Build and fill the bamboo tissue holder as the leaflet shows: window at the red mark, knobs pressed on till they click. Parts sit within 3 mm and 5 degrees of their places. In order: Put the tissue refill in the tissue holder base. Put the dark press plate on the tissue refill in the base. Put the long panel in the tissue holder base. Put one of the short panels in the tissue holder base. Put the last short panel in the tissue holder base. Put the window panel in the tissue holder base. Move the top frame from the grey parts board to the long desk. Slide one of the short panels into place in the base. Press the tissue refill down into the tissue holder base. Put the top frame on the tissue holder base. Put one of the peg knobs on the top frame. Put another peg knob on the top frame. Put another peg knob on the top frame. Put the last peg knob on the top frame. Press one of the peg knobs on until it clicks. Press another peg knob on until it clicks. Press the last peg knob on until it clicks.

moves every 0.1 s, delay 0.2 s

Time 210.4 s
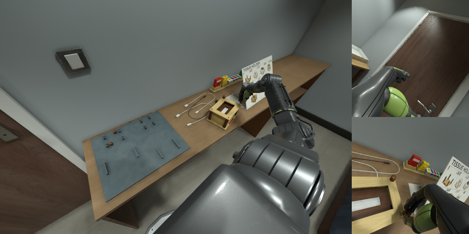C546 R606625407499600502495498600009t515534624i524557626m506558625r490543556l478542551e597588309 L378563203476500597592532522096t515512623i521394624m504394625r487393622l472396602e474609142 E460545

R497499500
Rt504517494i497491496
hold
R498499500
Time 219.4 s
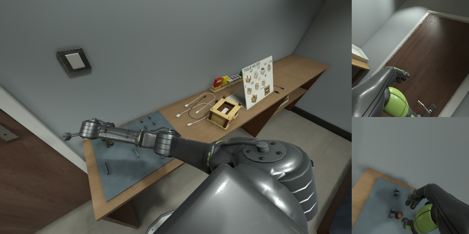C546 R409643348499600501470499595027t515526625i524568626m506568625r490540566l478539560e494602312 L378564203476500597592532522096t515512623i521394624m504394625r487393622l472396602e476608142 E460545

R501524501e499496504
R501518500e498500500
R501510500e499501499
hold
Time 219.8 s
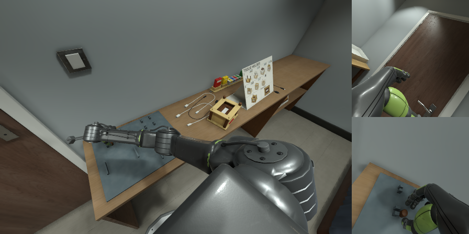C546 R409650348500600500470500595027t515526625i524568626m506568625r490540566l478539560e494600314 L378564203476500597592532522096t515512623i521394624m504394625r487393622l472396602e476608142 E460545

hold
R501499501
Rt500506500i500493500m500495500
hold
Ri499493500m500495500
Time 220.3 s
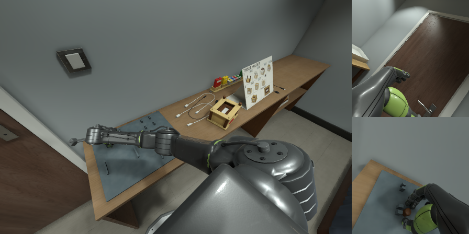C546 R409653348499600500470500595027t515526625i524568626m506568625r490540566l478539560e494601314 L378564203476500597592532523096t515512623i521394624m504394625r487393622l472396602e476608142 E460545

Rt500505500i499493500m500495500
Rt500505500i500493500m500495500
Rt500500499i500498499m500495500
Rm500495500
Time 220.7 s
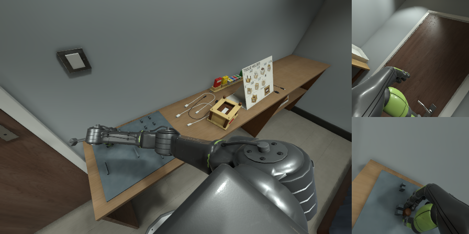C546 R409653348499600500470500595014t515532625i524560626m506562625r490540566l478539560e494601314 L378564203476500597592532522096t515512623i521394624m504394625r487393622l472396602e476608142 E460545

Rt500502500i499498499m500499500
Rt501511498i499492499m500499499r500500499l500500499
Rt501516496i499490498m500497498r500500497l501500497
Rt501516495m500495497
